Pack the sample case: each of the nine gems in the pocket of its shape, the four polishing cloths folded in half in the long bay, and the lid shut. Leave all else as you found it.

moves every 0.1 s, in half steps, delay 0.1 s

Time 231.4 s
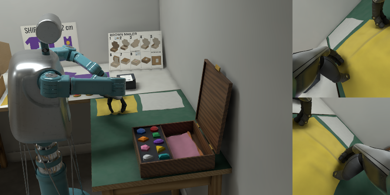C524 R448722703503600501599497515041t514519624i521575626m504575626e457658636 L441722750501600500401501485042t515481625i522424625m504425625e365660799

Rt501499500
Rt502499500 Lt501500500
R500504500t501503500i500497500m500498500 Lt501497500i500502500m500501500
Rt501508499i499495499m500497499 Lt501493499i499504499m500502499
Rt501511499i499492499m500496499 Lt501489498i499507499m500503499
Lt501489498m500503499
Rt502514498i500493499m500496499 Lt501486497i500507499m500504499
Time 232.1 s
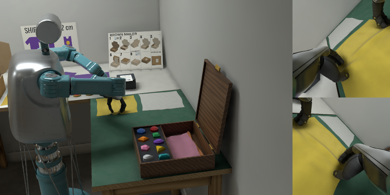C524 R447722703502600500599498515033t514522624i521569625m504572625e457658636 L440722750501600500401501485032t515475624i521429625m504427624e365660799

Rm500496499 Lt501489498i500507499m500505500
Rt501511498i500495499m500495500 Lt501489498i500508499m500505500
Li500506499m500505500
Rt500501500i500499500 Lt500498500i500502500
Ri500498500m500498500 Lt499501501m500503500
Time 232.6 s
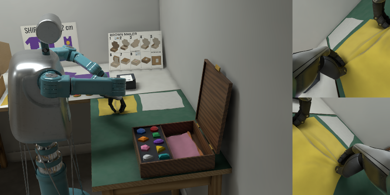C524 R448722703503600501599497515014t516536622i521563624m504566625e457658636 L441722750501600500401501485009t517461621i521439623m504433624e365661799

Rt500498501i500499500 Lt499503502
Rt500502500i500496500m500497500 Lt499501501i500501500m500502500
Rt500505499i500495499m500497499 Lt500501500
Rt501510497i500492498m500495499 Lt500495499i500504500m500504500
Rt501510497i500492498m500495499
Rt501509497i500493498 Lt501490497i500506498m500504499
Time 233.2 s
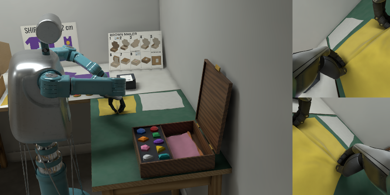C524 R448722703503600500599497515002t516542621i521557623m504560624e457658636 L441722750501600500401501485005t516460622i521442624m504438624e365661799

Rt500507497i500494498m501497499 Lt501491497i500507498m500505499
Rt501508497i500493498m501497499 Lt501491497i500507498m500505499
hold
Ri499493498 Lt501491497i499508498m500503500
Rt501509498i499492498m500497500 Lt501490496m500502499
Rt500509497 Li499509497m500503499
